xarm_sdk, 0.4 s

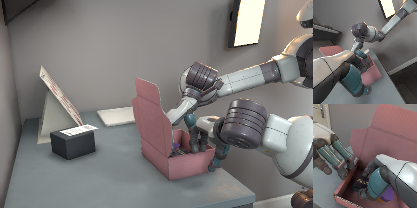R 783 204 907, -5 27 -96, 98 19 0, 44, tips 21 23 153, 30 87 155, 6 87 154. L 743 305 930, 8 -45 -89, -15 88 -45, 50, tips 22 -23 153, 30 -93 155, 6 -93 155. Base. Camera 1026 1145 1283, -18 -96 -22, -98 19 -5
right.set_servo_cartesian([782.8, 203.8, 907.0, 179.7, -15.7, 101.3])
right.set_gripper_position(311)
right.move_thumb(21.2, 22.9, 153.3)
right.move_index(30.3, 86.5, 155.4)
right.move_middle(5.6, 87.2, 153.9)
left.set_servo_cartesian([742.8, 304.9, 929.6, -153.0, 0.4, -170.4])
left.set_gripper_position(355)
left.move_thumb(21.6, -23.0, 153.1)
left.move_index(29.8, -93.0, 154.6)
left.move_middle(5.8, -93.3, 154.5)
base.move(0.0, 0.0, 0.0)

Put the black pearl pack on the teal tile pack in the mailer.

right.set_servo_cartesian([782.0, 201.1, 932.7, 178.4, -12.3, 101.6])
right.set_gripper_position(473)
right.move_thumb(21.2, 12.1, 152.8)
right.move_index(30.3, 100.9, 154.3)
right.move_middle(5.6, 103.2, 153.7)
left.set_servo_cartesian([743.7, 304.3, 919.2, -154.6, 0.3, -170.6])
left.set_gripper_position(246)
left.move_thumb(20.8, -23.1, 153.2)
left.move_index(29.6, -81.9, 153.5)
left.move_middle(5.3, -94.5, 155.3)
base.move(0.0, 0.1, 0.0)
